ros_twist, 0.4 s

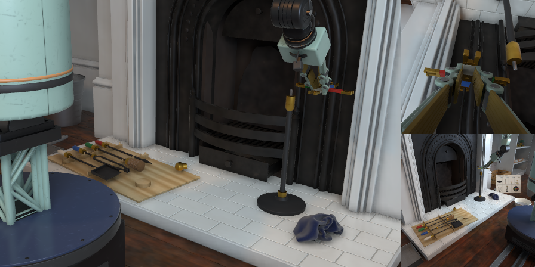R 834 -400 492, 72 -1 -69, 1 100 0, 21. Base. Camera -618 -953 794, 79 54 -30, 58 -82 3

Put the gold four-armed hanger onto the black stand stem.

twist: {linear: {x: -0.041, y: 0.101, z: 0.035}, angular: {x: 0.00, y: 0.00, z: 0.00}}
gripper: {position: 0.000}
cmd_vel: {linear: {x: 0.000, y: 0.000}, angular: {z: 0.000}}
